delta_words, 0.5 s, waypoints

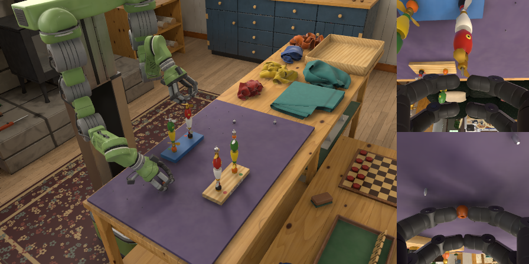R -168 852 932, 59 78 21, -33 0 94, 10, tips 18 -13 131, 18 13 130, -18 7 130, -18 -7 130. L -80 656 1182, 48 78 -40, 64 0 77, 7, tips 18 12 131, 18 -11 131, -18 -11 130, -18 11 131. Base. Camera 1679, -4 57 82, 100 7 0

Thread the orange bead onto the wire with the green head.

R right 18 up 92 away 20 cw 12 close 4t500502499i500499499m500500500r500500500 L right 11 up 28 away 24 tipaway 0 open 16t500508500i500492500m500491500r500508500 B500500500
